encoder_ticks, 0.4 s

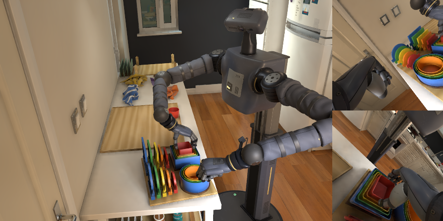R joints 78 14 -96 82 117 -85 -105, 404 11 104, -1 6 -100, -98 19 2, 63, tips 15 6 125, 21 84 125, 4 85 125, -13 85 122, -27 81 109. L joints 61 91 -81 114 115 -18 -32, 480 343 173, 23 -25 -94, -81 48 -33, 0, tips 21 -44 80, 17 -47 124, 6 -43 75, -10 -40 66, -22 -38 60. Torso joints 786. Base. Camera 894 1074 894, -32 -84 -45, -92 38 -5
2933,2204,959,2982,3382,1078,850,63,15,6,125,21,84,125,4,85,125,-13,85,122,-27,81,109,2742,3087,1121,3346,3352,1845,1688,0,21,-44,80,17,-47,124,6,-43,75,-10,-40,66,-22,-38,60,786,0,0,2048

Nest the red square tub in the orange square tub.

2924,2203,956,2976,3376,1082,844,50,15,8,125,21,84,125,4,85,125,-13,85,122,-27,80,109,2742,3087,1122,3346,3351,1845,1690,0,21,-44,80,17,-48,125,6,-43,75,-10,-40,66,-22,-38,60,786,0,0,2048
